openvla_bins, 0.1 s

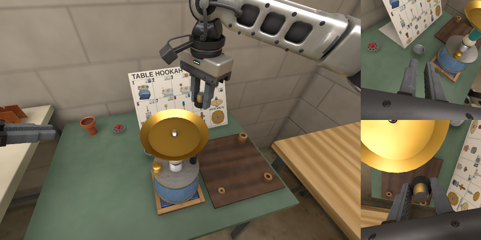R 53 -51 414, 0 73 68, -64 -52 56, 31. L -290 27 350, 58 2 82, 71 49 -51, 13. Base. Head 0 43. Camera 559, 0 -73 -68

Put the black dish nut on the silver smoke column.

118 132 117 128 122 123 1 128 128 128 128 128 128 30 128 128 128 128 128
